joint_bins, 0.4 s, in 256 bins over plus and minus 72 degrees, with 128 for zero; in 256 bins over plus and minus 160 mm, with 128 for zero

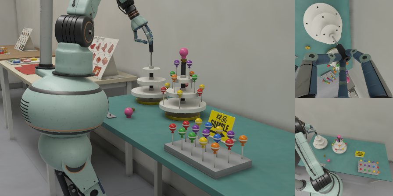R joints -43 36 80 141 -64 -76, 521 304 333, 37 -35 -86, 62 -59 51, 16, tips 0 -16 133, 16 4 149, -16 5 149. Torso joints 313. Base. Camera -503 -1315 499, 51 82 -24, 85 -53 0

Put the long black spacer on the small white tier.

129 130 130 128 132 130 3 128 128 128 128 128 128 128 128 128 128 128 128 128
